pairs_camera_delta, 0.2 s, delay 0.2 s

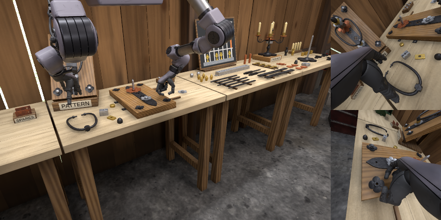R 4 -82 1201, 10 96 26, -99 9 6, 10, tips 15 28 109, 22 63 110, 5 43 68, -12 41 60, -27 38 54. L -413 -58 960, 3 90 43, 6 43 -90, 96, tips 15 12 123, 26 -105 124, 5 -106 125, -16 -106 122, -40 -102 103. Base. Camera 1323, -3 -90 -43

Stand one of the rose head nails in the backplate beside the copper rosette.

R: position x=-7 y=-53 z=+75 rotation rx=+2.4 ry=+4.6 rz=+4.1 grip=+5 thumb thumb_x=+0 thumb_y=-3 thumb_z=+0 index index_x=+1 index_y=+4 index_z=+0 middle middle_x=+0 middle_y=+1 middle_z=+6 ring ring_x=+0 ring_y=-1 ring_z=+5 little little_x=+0 little_y=+0 little_z=+4 | L: position x=+0 y=+0 z=+0 | base forward=+0 left=+0 turn_left=+0.0
